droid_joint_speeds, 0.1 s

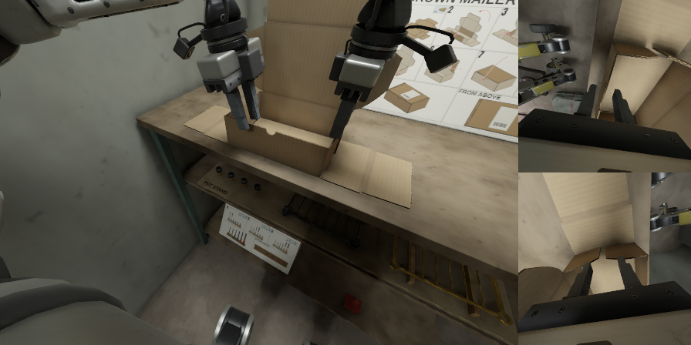R joints 121 10 -110 75 -56 83 -21, 478 -9 85, 1 6 -100, -98 18 0, 46. L joints 117 47 -99 102 -64 86 -47, 432 163 89, 3 -21 -98, 98 -19 7, 30. Torso joints 243. Base. Head 20 45. Camera 116 28 279, 67 24 -70, 34 -94 0

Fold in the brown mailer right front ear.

[0.00, 0.00, 0.00, 0.01, 0.00, 0.00, 0.01, 0.58, 0.02, -0.12, 0.11, -0.17, -0.24, 0.24, -0.96, 0.72, 0.000, 0.000, 0.000, 0.00, 0.00, 0.00]
